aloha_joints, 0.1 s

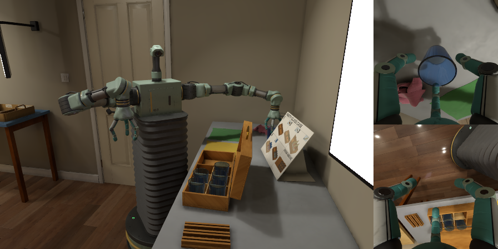R joints 95 60 -73 120 -128 136 91, 400 -298 259, 1 0 -100, -17 99 0, 86, tips 0 -51 146, 44 25 146, -44 26 146. L joints 95 89 -111 47 -106 93 -122, 258 790 82, 0 0 -100, 63 -77 0, 90, tips 0 53 146, 46 -26 146, -46 -26 147. Torso joints 377. Base. Camera 1571 -531 670, -86 41 -29, 43 90 -1
[1.650, 1.555, -1.938, 0.827, -1.851, 1.623, -2.121, 0.63, 0.000, 0.053, 0.146, 0.046, -0.026, 0.146, -0.046, -0.026, 0.147, 1.660, 1.050, -1.276, 2.092, -2.236, 2.370, 1.595, 0.60, 0.000, -0.051, 0.146, 0.044, 0.025, 0.146, -0.044, 0.026, 0.146, 0.377, 0.000, 0.000, 0.000]

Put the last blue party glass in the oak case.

[1.647, 1.557, -1.940, 0.830, -1.846, 1.616, -2.118, 0.64, 0.000, 0.053, 0.146, 0.046, -0.026, 0.146, -0.046, -0.027, 0.147, 1.660, 1.049, -1.276, 2.092, -2.236, 2.370, 1.595, 0.61, 0.000, -0.051, 0.146, 0.045, 0.025, 0.147, -0.045, 0.026, 0.146, 0.377, 0.000, 0.000, 0.000]
